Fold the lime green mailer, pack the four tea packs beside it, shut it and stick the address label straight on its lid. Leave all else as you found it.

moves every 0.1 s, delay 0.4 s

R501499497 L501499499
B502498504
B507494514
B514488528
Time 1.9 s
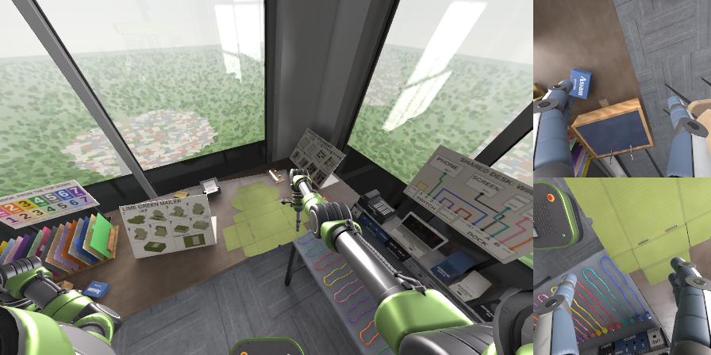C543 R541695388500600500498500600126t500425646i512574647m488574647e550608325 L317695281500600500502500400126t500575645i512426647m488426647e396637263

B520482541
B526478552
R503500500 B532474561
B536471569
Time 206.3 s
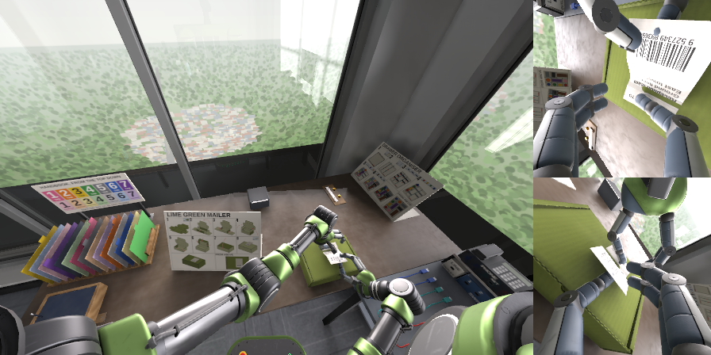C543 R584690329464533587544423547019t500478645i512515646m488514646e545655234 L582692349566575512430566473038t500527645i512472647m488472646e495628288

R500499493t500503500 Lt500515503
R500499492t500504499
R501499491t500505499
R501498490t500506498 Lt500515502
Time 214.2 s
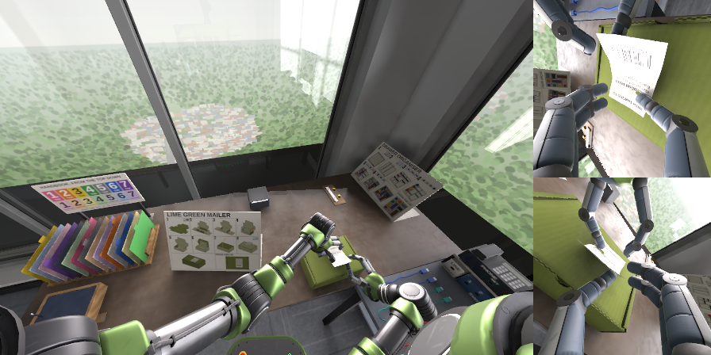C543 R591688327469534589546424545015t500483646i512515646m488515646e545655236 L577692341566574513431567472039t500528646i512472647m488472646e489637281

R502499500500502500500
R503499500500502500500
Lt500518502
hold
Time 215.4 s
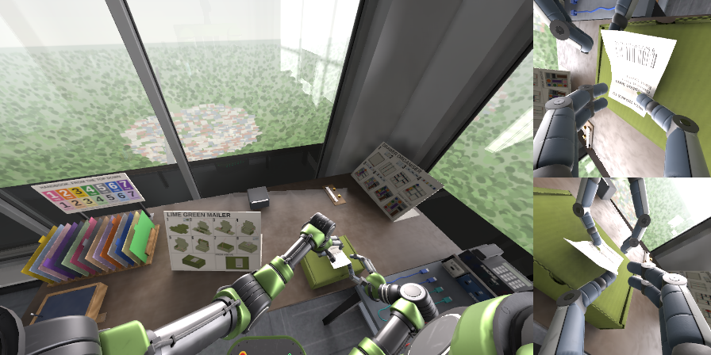C543 R593688327472534590548424543015t500483646i512515646m488515646e545655236 L578691341566574514431567472042t500532646i512472647m488472646e489637280

L510495508t500492499
Lt500486499
Lt500487499
L500498500
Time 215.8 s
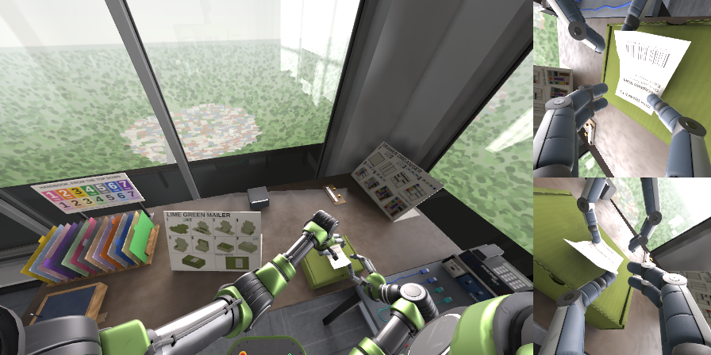C543 R593688327472534590548424544015t500483646i512515646m488515646e545655235 L581688343565574515431566470055t500544647i512472647m488472646e491635282

Lt500496499
hold
hold
R499502500499500499500 L501499501
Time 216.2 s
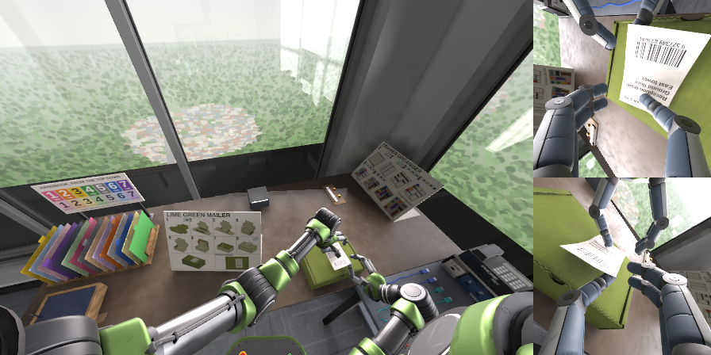C543 R592688327472534590548424544015t500483646i512515646m488515646e545655235 L581687344565574515431566470041t500531646i512472647m488472646e493633283

R499503500497500499500 L502499503500501500500
R499505500496500499500 L503501504
R499505499495500499500 L503504503
R499506499495500498500 L502506502
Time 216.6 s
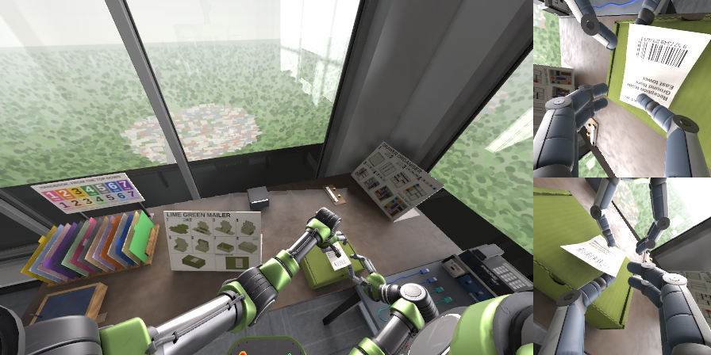C543 R593688327472534590548424544015t500483646i512515646m488515646e545655235 L582687344565574515431566470040t500529645i512472647m488472646e493633283

R499505499496500498500 L501508501
R499503499497500499500 L500509500
L499510499
L499510499
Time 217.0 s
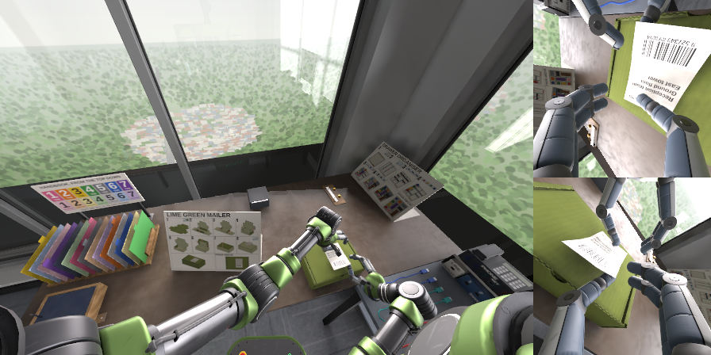C543 R592690327473539588547425547015t500483646i512515646m488515646e546655235 L583688346565574514431566471039t500529645i512472647m488472646e495631285

L499509499
L499506499
Lt500502501
Lt500504501
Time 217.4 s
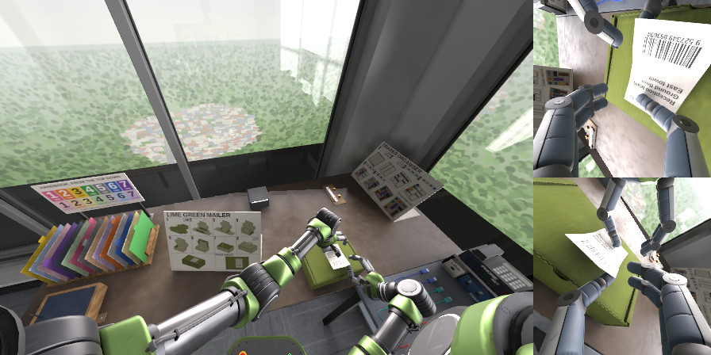C543 R592691327473541587546426549015t500483646i512515646m488515646e546655236 L583692346566574514431566471039t500529645i512472647m488472646e495630285

Lt500505502
Lt500506502
Lt500507502
L500501499t500508502
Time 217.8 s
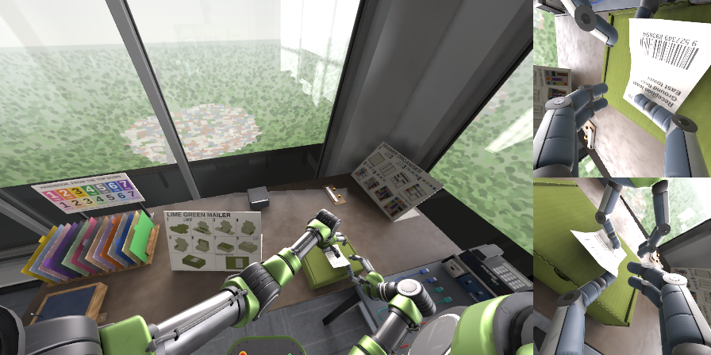C543 R593691327473541587546426549015t500483646i512515646m488515646e547655236 L583693346565574514431566471036t500525644i512472647m488472646e496630286

L500497499t500508502
L499494499t500509502
L499494499t500509502
R500499500 L498495498
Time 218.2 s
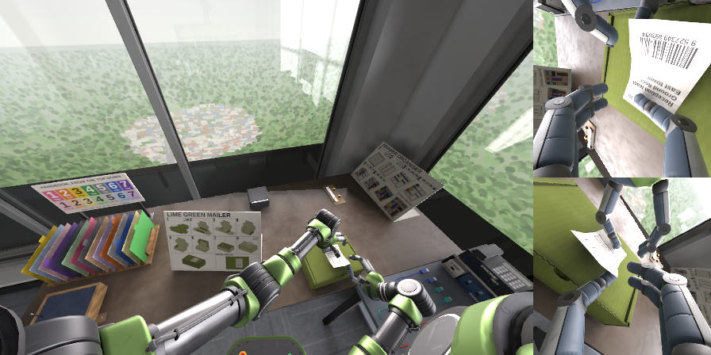C543 R593691327473541587546426549015t500483646i512515646m488515646e547655236 L583692346565574514431566471036t500526645i512472647m488472646e496630286

R500499500 L498496498
R502499501
R502499502 L499499499t500502500
R503499502 Lt500500499
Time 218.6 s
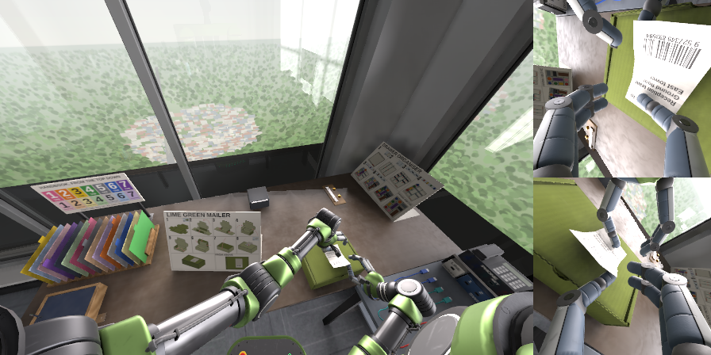C543 R592691327473541587546426549015t500483646i512515646m488515646e546655236 L583691346565574514431566471042t500532646i512472647m488472646e495630285

R503499502 Lt500499499
R503499502 L499501499t500498499
L499503499t500497500
L499505499t500497500
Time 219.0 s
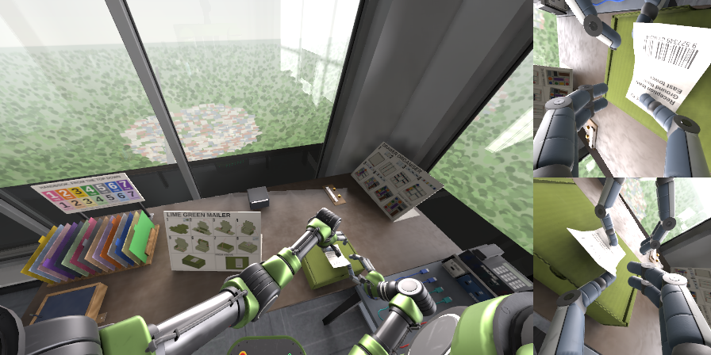C543 R594691328473541587546426549015t500483646i512515646m488515646e547656236 L583690346565574514431566471044t500533646i512472647m488472646e495630285

L499507499t500497500
L499507500
hold
hold
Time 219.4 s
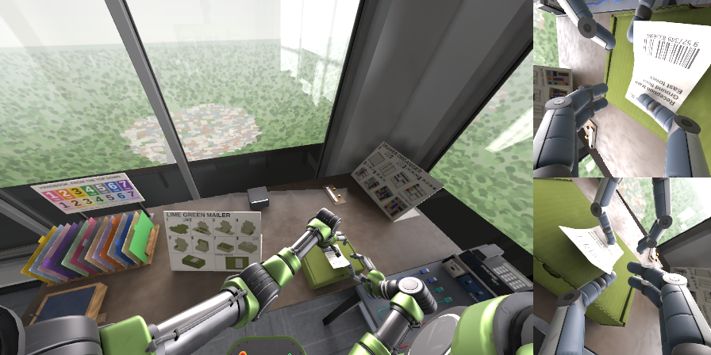C543 R594691329473541587546426549015t500483646i512515646m488515646e548656237 L583691346565574514431566471040t500530646i512472647m488472646e495630285

Lt500505501
Lt500506501
Lt500507501
R499500499500500499500 Lt500508502
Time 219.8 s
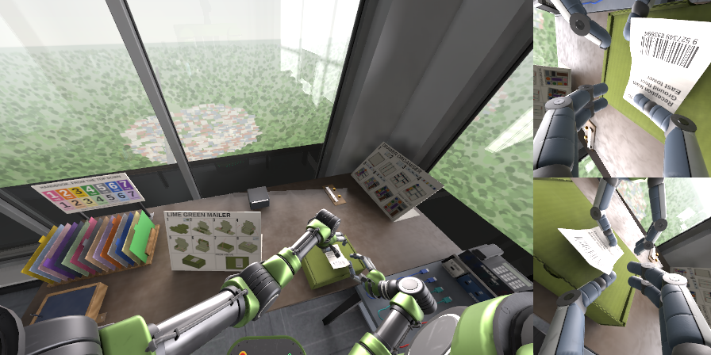C543 R595691329473541587546426549015t500483646i512515646m488515646e549656237 L583693346565574514431566471035t500524645i512472647m488472646e496630286

R497499498500498497500 Lt500509502
R495499498501495495500 Lt500510502
R492499497501492492500 Lt500510502
R490499497502489490500 L499503499t500511502
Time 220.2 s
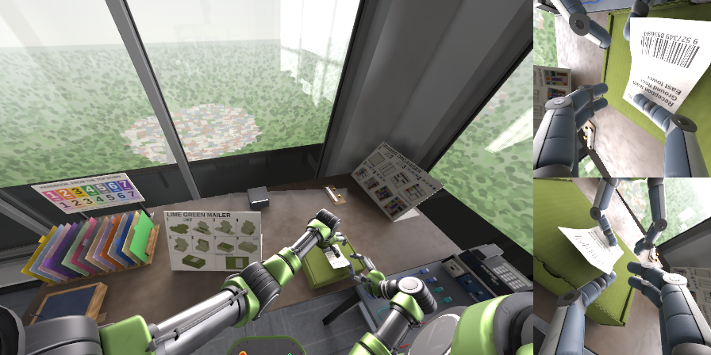C543 R595691329473541587546426549015t500483646i512515646m488515646e548656237 L583693346565574514431566471035t500525644i512472647m488472646e496630286

R488498496502487488500
R487498496502485487500 Lt500512503
R486498496502485486500 Lt500512503
R485498496502484486500 Lt500513503
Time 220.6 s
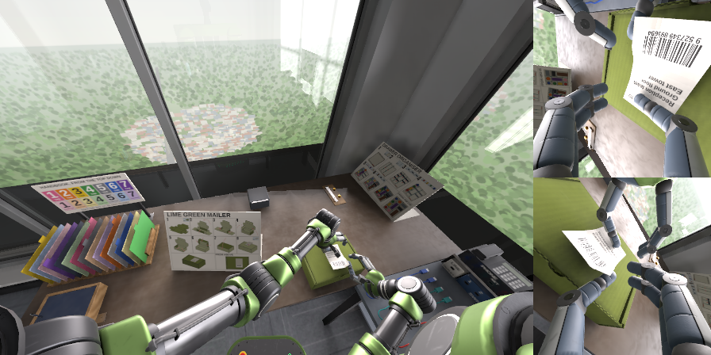C543 R593691328470543585537423552015t500483646i512515646m488515646e548656237 L583692347565574514431566471036t500526644i512472647m488472646e496630286

R485499496502485486500
R486499496502485487500 Lt500513502
R487499495502486488500 Lt500514502
R489499496502488489500
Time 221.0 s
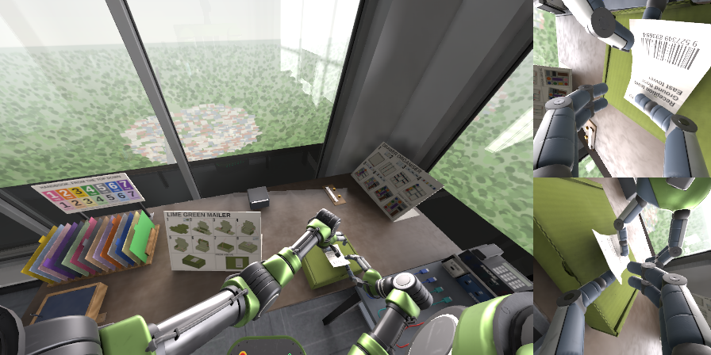C543 R588690327463546581516418554015t500483646i512515646m488515646e547655235 L584692347566574514431567471037t500527645i512472647m488472646e496630286

R492499497502492492500
Lt500515502
hold
hold
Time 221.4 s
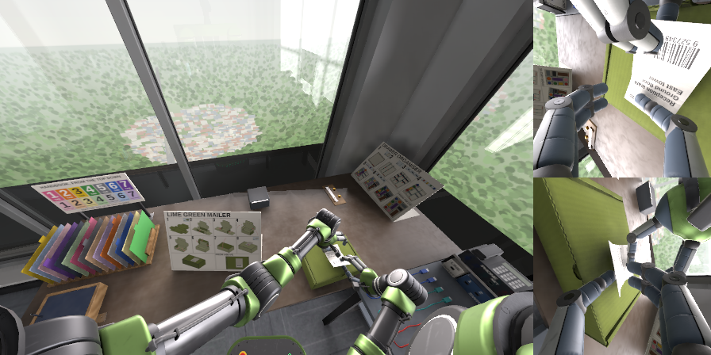C543 R584690326457550575496415553015t500483646i512515646m488515646e546655233 L584692347566574514431566471037t500527645i512472647m488472646e496629286

Lt500516502
hold
R498499499t500506499i500496500m500496500
R497500500 Lt500516502
Rt500505500i500496500m500496500
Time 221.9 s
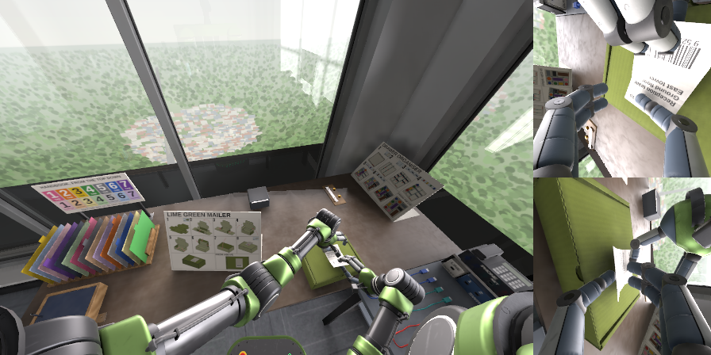C543 R583690325456550575491415552015t500483646i512515646m488515646e545655232 L584692347566574514431567471038t500527645i512472647m488472646e496629286

R498501500t500504500i500496500m500496500 Lt500517502
R498502499t500504500i500496500m500496500
R499502499t500505500i500496500m500496500
R499502499501500500500t500504500i500496500m500495500 Lt500517501
Rt500503500i500498500
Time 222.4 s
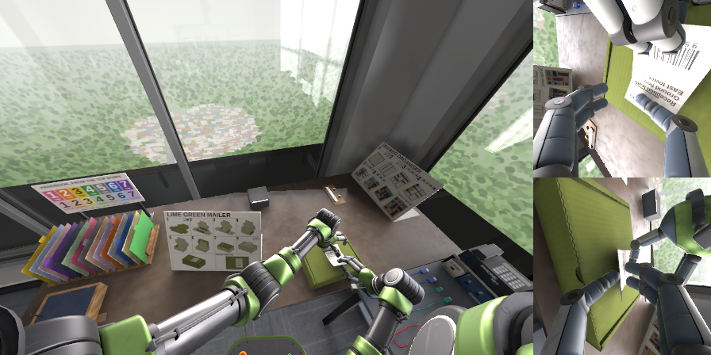C543 R583690326456550575491415552006t500489645i512511646m488511646e545655232 L584692347566574514431567471038t500528645i512472647m488472646e496629286

R499501499t500502499i500498499m500499499 Lt500517501
Rt500504497i500497498m500498498
Rt500506497i500495498m500496498 Lt500517502
Rt500505498
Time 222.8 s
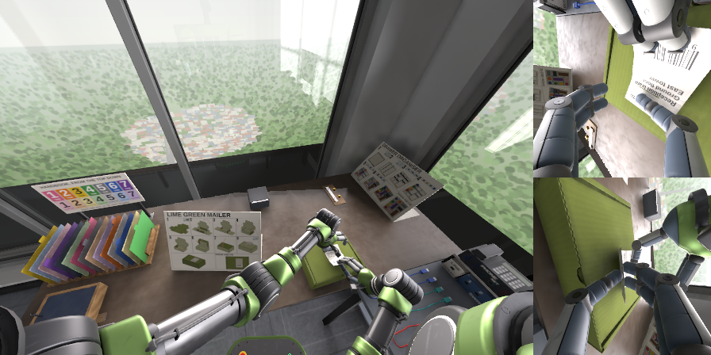C543 R583691325456550575491415552000t500492646i512509647m488507647e545655232 L584692347566574514431567471039t500528645i512472647m488472646e496629286

hold
hold
L497502498
L497498498
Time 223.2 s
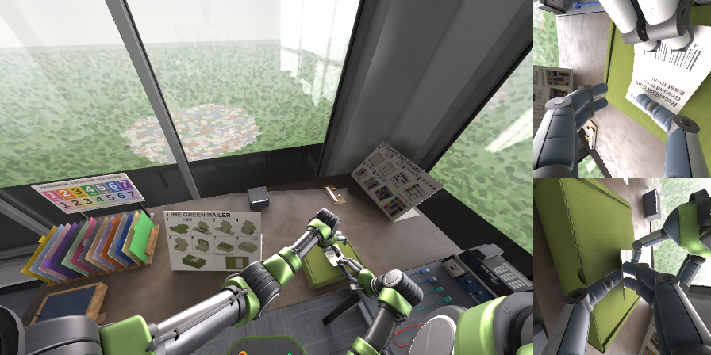C543 R582692325456550575491415551000t500493645i512508646m488507646e545655231 L584692347566574514431567471039t500529645i512472647m488472646e496629286

L497496498
Rm500497499 L496494499
R501499500500499500500 L497495499t500512501
R502499500500497500500 L497496500t500508501
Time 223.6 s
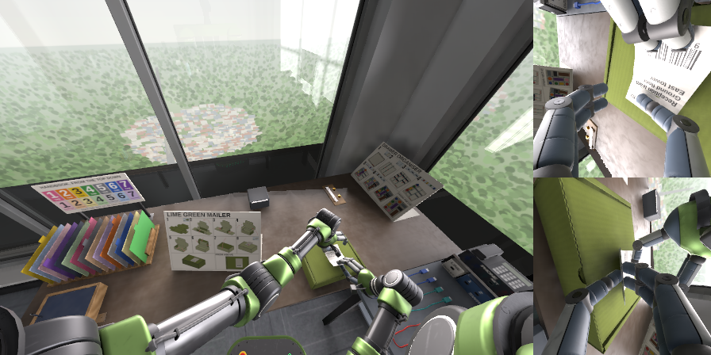C543 R582692325456550575491415551000t500493645i512508646m488507646e545655231 L584691347566574515431567471040t500530646i512472647m488472646e496630286

R503499501500496500500 L497497500t500504500
R503500501500495500500 Lt500501500
R503500501500494500500 Lt500498500
R503499501500494500500 Lt500495499
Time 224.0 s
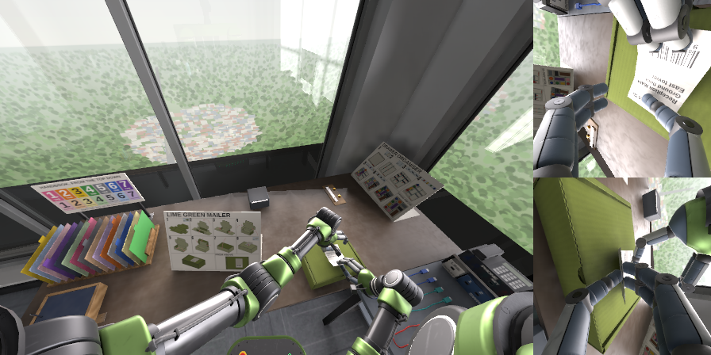C543 R582691325456550575491415551000t500493645i512508646m488507646e545655232 L583689347566574514431567471049t500539647i512472647m488472646e495630286

R502499501500495500500 Lt500492499
R501499501500496500500 L499499499t500491499
hold
hold
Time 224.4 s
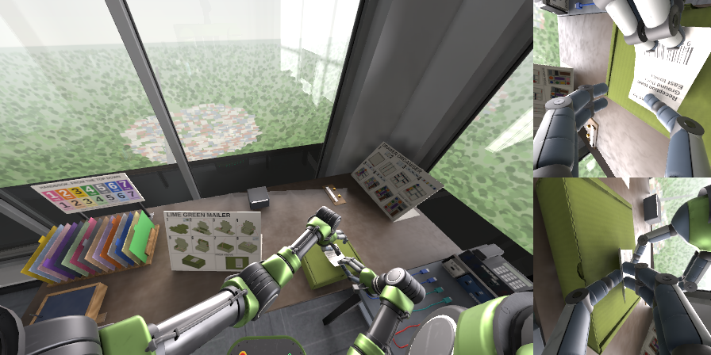C543 R584692325452550572488415551000t500493645i512507646m488507646e547655234 L583689347565574514431566471050t500539647i512472647m488472646e495630285

hold
hold
R500500499500499500500 L505499501500499500500
R501500500500498500500 L511499504
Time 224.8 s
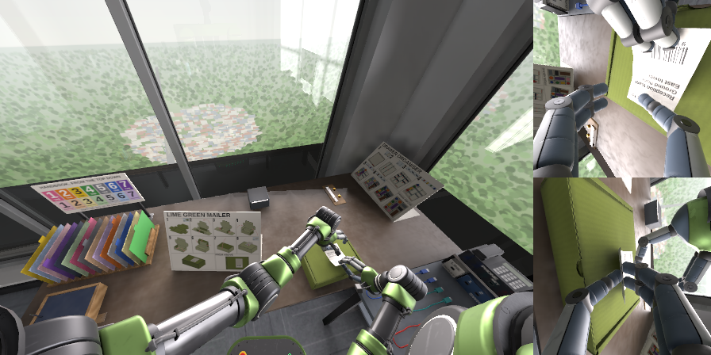C543 R584691326448550570486415550000t500493645i512508647m488507646e549656236 L583689347565574514431566471041t500530646i512472647m488472646e495630285

R502499500500497500500 L515499505
R502499501500497500500 L515500506500499500500
L510500503
hold
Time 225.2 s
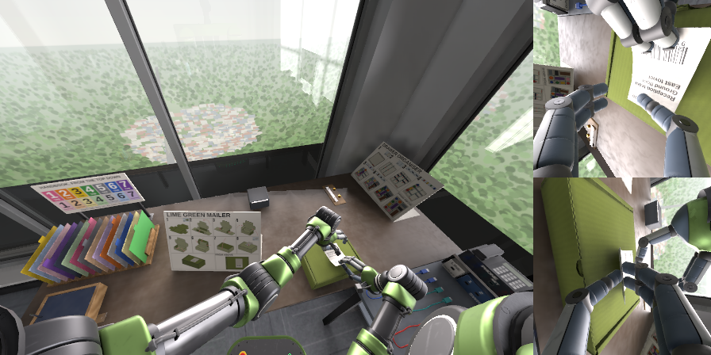C543 R584692326448550569486415550000t500493645i512507646m488507646e549656236 L584689347565574514431566471040t500530646i512472647m488472646e496629286

R499499499500499500500
L499499499
hold
hold
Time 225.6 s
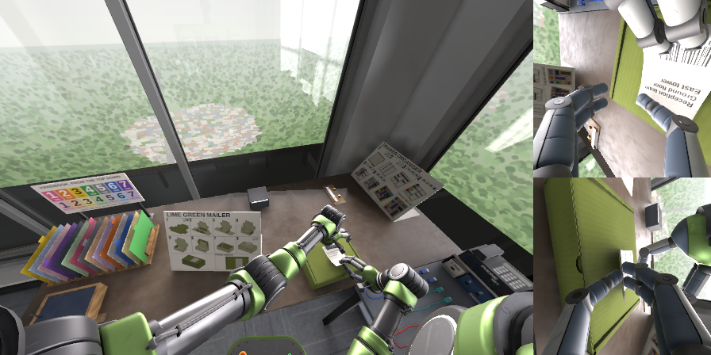C543 R585692326446550568485415550000t500493645i512507647m488507646e550656237 L588689349565574515431566470040t500530646i512472647m488472646e500624289

L500503500
L501507500
L501510500
L501510499
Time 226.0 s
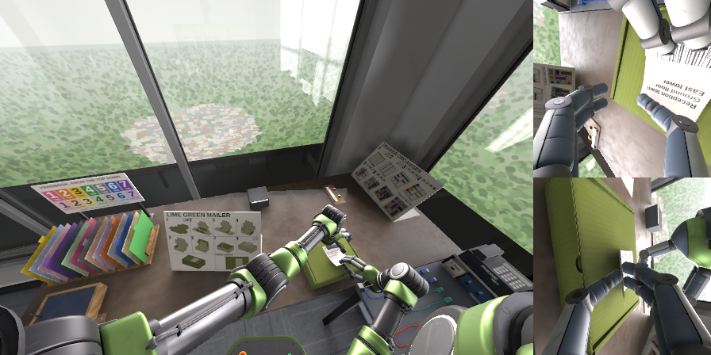C543 R585691326445550568484415550000t500493645i512507647m488507646e551656237 L588689349565574515431566470040t500530646i512472647m488472646e500623289

L500510499
L499510498
hold
L499505499t500507501
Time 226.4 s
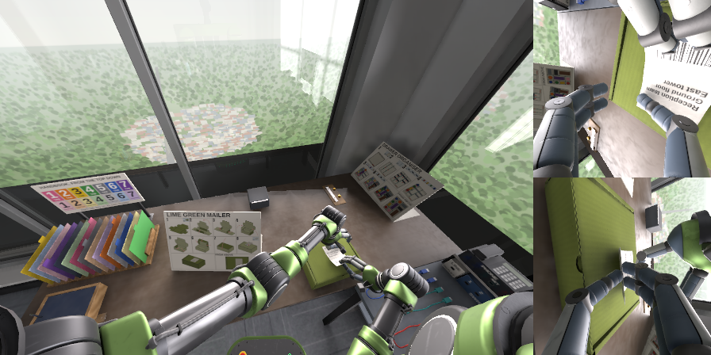C543 R585691326445550568484415550000t500493645i512507646m488507646e551656237 L589692349565574515431566470039t500528646i512472647m488472646e501622290

L499497499t500509502
L498489499t500511502
L488486496t500511503
R499499499 L476486492t500509502
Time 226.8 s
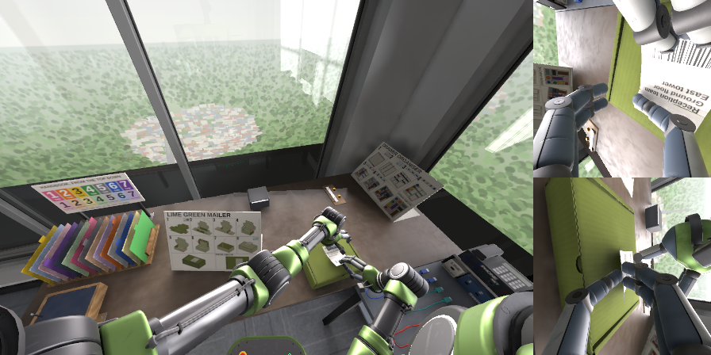C543 R585692327446550568484415550000t500493645i512507646m488507646e551656238 L589693350565574515431566470033t500522644i512472647m488472646e502621291

L467491489t500502500
L466497489t500497499
L474505491t500496499
L484509495t500496500
